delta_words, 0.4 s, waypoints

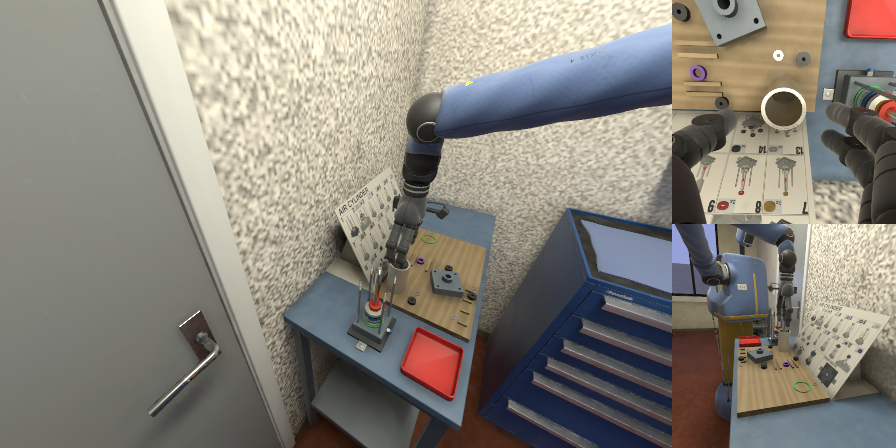R 191 440 531, 0 100 0, -57 0 -82, 87, tips 0 -59 177, 15 51 178, -15 51 178. Base. Camera 619, 0 56 83, 100 0 0

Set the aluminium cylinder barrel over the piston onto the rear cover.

R down 10 tipaway 1 close 13t500508500i500497500m500497500 B500500500
